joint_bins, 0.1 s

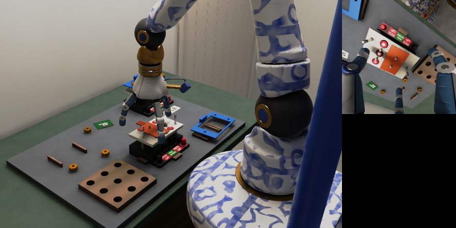R joints 25 15 29 127 -12 39 -79, 410 4 118, 2 -1 -100, -2 100 -1, 140, tips 0 -79 148, 67 39 148, -67 39 148. Torso joints 516. Base. Camera -161 666 630, 53 -70 -48, -79 -61 2

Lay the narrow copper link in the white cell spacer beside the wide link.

128 128 128 128 128 128 128 255 128 128 128 128 128 128 128 128 128 128 128 128 128
